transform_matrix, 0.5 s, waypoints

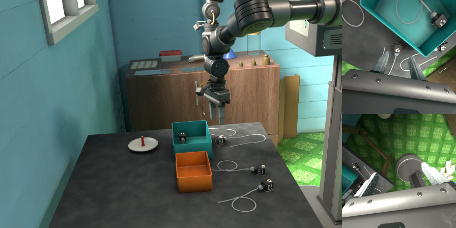R 469 -170 253, 0 0 -100, -52 -86 0, 110. L 513 224 108, 1 0 -100, 39 -92 0, 50. Base. Camera 702 1538 685, -1 -92 -38, -100 4 -8
right matrix: 0.855 -0.518 0.001 0.469 -0.518 -0.855 0.000 -0.170 0.001 0.000 -1.000 0.253; gripper: 0.110
left matrix: 0.919 0.394 0.008 0.513 0.394 -0.919 0.002 0.224 0.008 0.001 -1.000 0.108; gripper: 0.050
base: 0.000 0.000 0.000

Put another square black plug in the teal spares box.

right matrix: 0.855 -0.518 0.001 0.470 -0.518 -0.855 -0.001 -0.170 0.001 0.000 -1.000 0.253
left matrix: 0.917 0.399 -0.005 0.507 0.399 -0.917 0.004 0.223 -0.003 -0.006 -1.000 0.025
